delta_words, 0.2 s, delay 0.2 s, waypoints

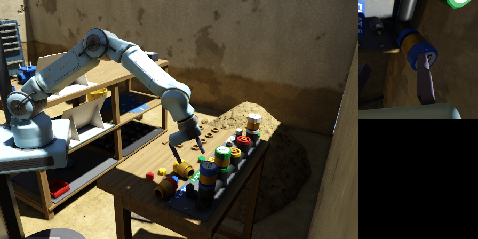R 83 488 845, 44 88 -16, 90 -43 9, 72. Base. Camera 674, 1 41 91, 100 -3 0

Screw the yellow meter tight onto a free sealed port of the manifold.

R left 19 down 40 away 84 tipnear 7 ccw 14 tipleft 9 open 1 B500500500
